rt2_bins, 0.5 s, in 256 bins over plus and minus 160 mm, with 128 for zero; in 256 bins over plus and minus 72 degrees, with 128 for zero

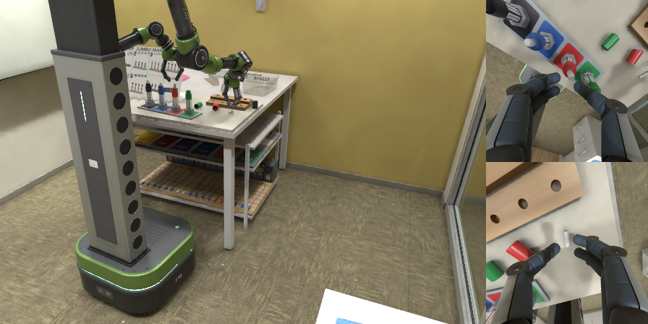R 543 -232 818, 0 0 -100, -23 -97 0, 20, tips 0 -19 146, 12 18 147, -12 18 147. L 398 21 947, 0 0 -100, 57 -82 0, 20, tips 0 19 146, 12 -18 147, -12 -18 147. Base. Camera -1124 -1146 1437, 80 40 -45, 46 -89 2

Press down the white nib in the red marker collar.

0 128 128 128 128 128 128 214 128 128 128 128 128 128 128 128 128 127 132 118 128 128 128 215 128 128 128 128 128 128 128 128 128 128 128 128
